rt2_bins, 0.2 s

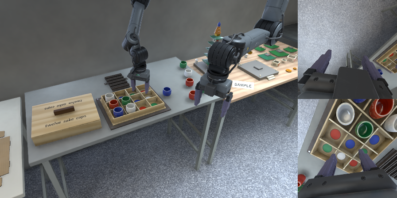R 302 -234 94, 0 -1 -100, 34 -94 1, 66. L 415 207 268, 0 0 -100, 0 -100 0, 94. Base. Camera 1028 411 770, -62 -50 -61, -62 78 0

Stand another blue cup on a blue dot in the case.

0 98 144 128 128 128 128 75 128 128 128 128 128 128 0 128 128 128
